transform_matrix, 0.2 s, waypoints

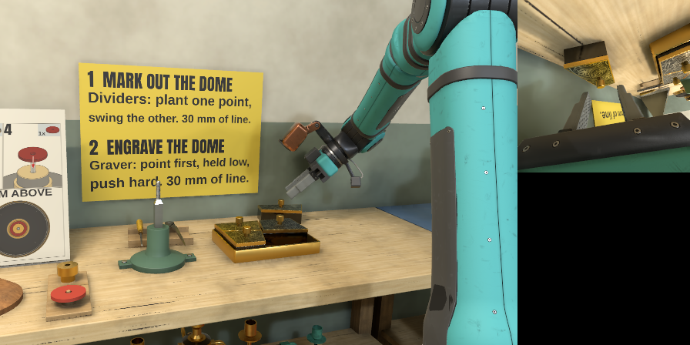R 760 -196 79, 36 63 -69, -87 50 0, 44. Camera -185 430 338, 86 -48 -19, -48 -88 5
matrix: -0.344 -0.868 0.359 0.760 -0.596 0.497 0.631 -0.196 -0.726 0.004 -0.688 0.079; gripper: 0.044

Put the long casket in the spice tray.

matrix: -0.315 -0.891 0.326 0.763 -0.613 0.454 0.646 -0.203 -0.724 0.004 -0.690 0.077
